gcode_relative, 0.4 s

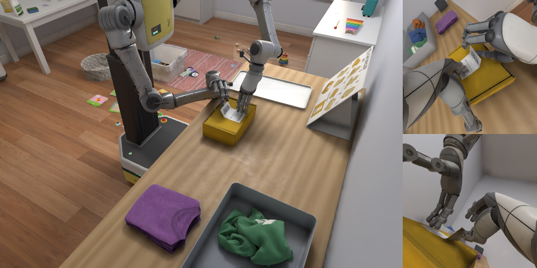R 557 -151 888, 55 -75 -37, 20 -31 93, 32, tips 14 25 134, 26 74 135, 7 74 135, -11 44 71. L 627 -59 868, 0 27 -96, 1 96 27, 104, tips 8 20 127, 25 -122 129, 7 -123 129, -11 -123 125. Base. Camera 963 -1082 1633, -36 64 -68, 87 49 0

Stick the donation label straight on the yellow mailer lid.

T1 G91 G1 X-0.8 Y0.2 Z1.9 A0.1 B0.6 C0.0 S32.3
T1 M100 (thumb) 0.0 0.8 -0.9
T2 G91 G1 X0.4 Y1.9 Z-14.5
